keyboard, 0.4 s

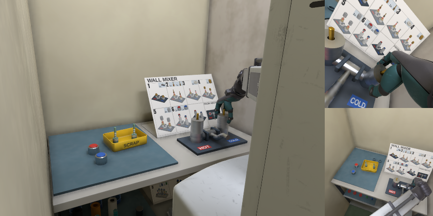R 290 334 996, 1 100 0, -42 1 91, 62, tips 15 9 122, 24 87 123, 6 85 123, -9 31 78, -18 32 70. Base. Camera 433, 1 28 96, 100 -2 0

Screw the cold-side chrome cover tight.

> d1 q21 x10 thumb 0 2 0 index 0 -8 0 middle 0 -7 0
